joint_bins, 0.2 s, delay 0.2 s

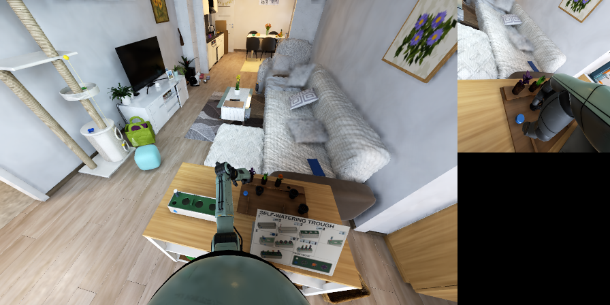R joints -3 22 79 -35 -83 63, 708 -80 162, 2 -3 -100, 48 -88 4, 28, tips 20 23 148, 20 89 150, 8 52 89, -14 49 80. Torso joints 769. Base. Camera 138 -1 995, 71 0 -70, 0 -100 0

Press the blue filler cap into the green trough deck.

130 129 122 127 133 131 62 128 128 128 128 128 128 128 128 128 128 128 128 128 128 128 128
